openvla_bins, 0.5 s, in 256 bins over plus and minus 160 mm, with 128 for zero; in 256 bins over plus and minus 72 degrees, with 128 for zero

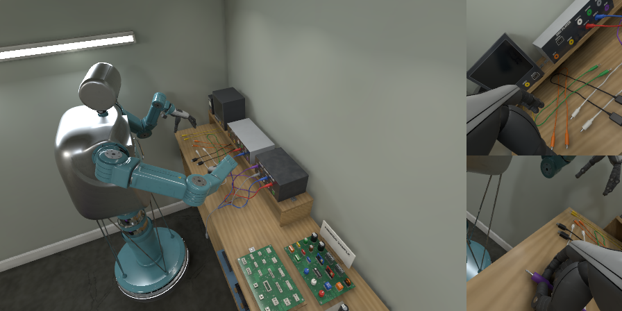R -113 149 1308, -14 83 53, -47 -53 70, 0, tips 18 36 105, 19 56 107, 7 44 65. L -283 -158 1431, 4 78 62, -92 28 -29, 96, tips 15 12 123, 21 -106 124, 4 -106 125. Base. Camera 1743, -4 -78 -62

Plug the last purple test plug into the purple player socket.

130 105 111 128 131 130 0 127 120 133 126 135 133 128 129 126 128 128 128 128 128 128 255 128 128 128 128 128 128 128 128 128 128 128 128
